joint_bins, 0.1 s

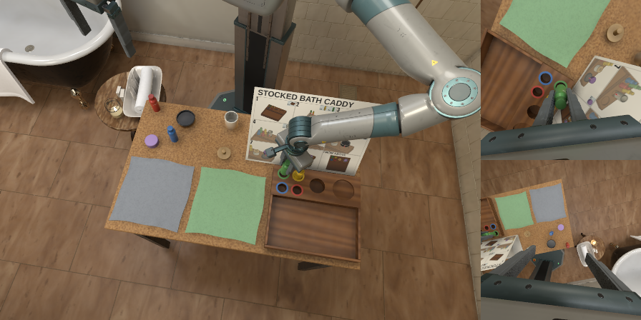R joints 110 38 -87 116 -69 96 -100, 499 -153 1301, 0 0 -100, 0 -100 0, 128. L joints 82 65 -121 124 64 -62 37, 415 362 908, -1 0 -100, -50 -87 0, 29. Torso joints 871. Base. Camera 824 390 1858, -34 -17 -92, -49 87 2

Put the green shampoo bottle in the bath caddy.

128 128 128 128 128 128 128 255 125 127 128 126 126 130 128 37 128 128 128 128
